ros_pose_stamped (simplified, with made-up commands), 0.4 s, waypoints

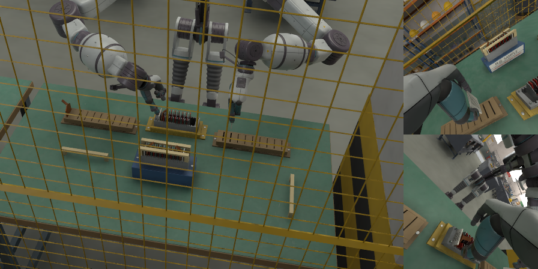R 596 -79 130, 3 38 -92, -100 10 1, 42, tips 21 16 153, 22 100 155, 9 55 88. L 629 220 163, 0 -1 -100, -100 1 0, 29, tips 21 -24 153, 22 -91 154, 9 -56 80. Base. Camera 2002 209 1420, -70 -5 -71, -14 99 6
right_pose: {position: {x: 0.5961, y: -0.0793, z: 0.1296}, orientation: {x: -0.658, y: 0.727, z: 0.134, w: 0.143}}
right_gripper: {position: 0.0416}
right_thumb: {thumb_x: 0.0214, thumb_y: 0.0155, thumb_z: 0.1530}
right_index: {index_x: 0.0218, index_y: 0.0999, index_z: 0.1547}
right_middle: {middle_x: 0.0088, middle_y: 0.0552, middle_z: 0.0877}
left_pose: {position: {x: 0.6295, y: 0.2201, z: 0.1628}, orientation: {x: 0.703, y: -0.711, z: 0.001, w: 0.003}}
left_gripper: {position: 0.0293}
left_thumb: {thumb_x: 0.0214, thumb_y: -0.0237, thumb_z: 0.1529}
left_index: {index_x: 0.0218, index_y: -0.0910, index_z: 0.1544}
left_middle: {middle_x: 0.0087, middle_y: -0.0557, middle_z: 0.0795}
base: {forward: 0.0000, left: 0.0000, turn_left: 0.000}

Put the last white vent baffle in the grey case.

right_pose: {position: {x: 0.5998, y: -0.1451, z: 0.1303}, orientation: {x: -0.450, y: 0.871, z: 0.095, w: 0.171}}
right_gripper: {position: 0.0424}
right_thumb: {thumb_x: 0.0216, thumb_y: 0.0153, thumb_z: 0.1530}
right_index: {index_x: 0.0218, index_y: 0.1006, index_z: 0.1547}
right_middle: {middle_x: 0.0080, middle_y: 0.0542, middle_z: 0.0920}
left_pose: {position: {x: 0.6246, y: 0.1944, z: 0.1765}, orientation: {x: 0.703, y: -0.711, z: 0.001, w: 0.002}}
left_gripper: {position: 0.0136}
left_thumb: {thumb_x: 0.0219, thumb_y: -0.0290, thumb_z: 0.1523}
left_index: {index_x: 0.0227, index_y: -0.0862, index_z: 0.1540}
left_middle: {middle_x: 0.0087, middle_y: -0.0558, middle_z: 0.0795}
base: {forward: 0.0004, left: 0.0000, turn_left: 0.000}
